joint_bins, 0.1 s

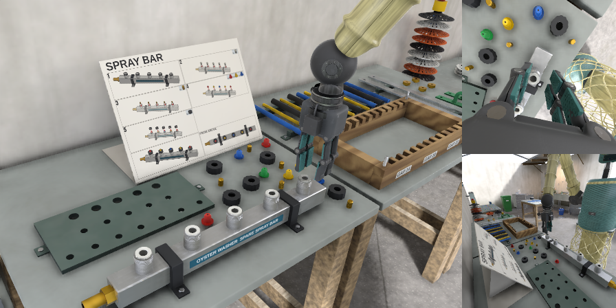R joints 151 9 8 124 -23 -30 115, 600 -203 126, 0 0 -100, -100 4 0, 37. Torso joints 634. Base. Camera 273 530 613, 52 -68 -52, -77 -63 6

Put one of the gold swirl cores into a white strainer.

130 135 127 132 115 129 113 72 128 128 128 128
